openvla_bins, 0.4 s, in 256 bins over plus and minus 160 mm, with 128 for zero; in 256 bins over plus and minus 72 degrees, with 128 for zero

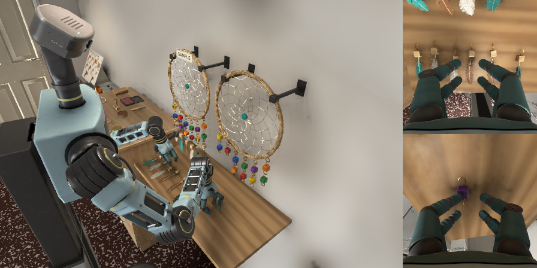R 43 315 1055, 21 88 43, 82 -39 41, 29, tips 18 -20 129, 19 25 131, -19 25 131, -19 -25 131. L -154 126 1219, 22 73 65, 60 42 -68, 29, tips 19 23 131, 19 -23 131, -19 -23 131, -19 23 131. Base. Camera 874, -1 -84 -54

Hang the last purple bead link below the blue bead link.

116 138 125 123 124 134 81 128 127 128 128 128 128 128 128 128 128 128 128 128 128 129 128 128 128 67 128 128 128 128 128 128 128 128 128 128 128 128 128 128 128
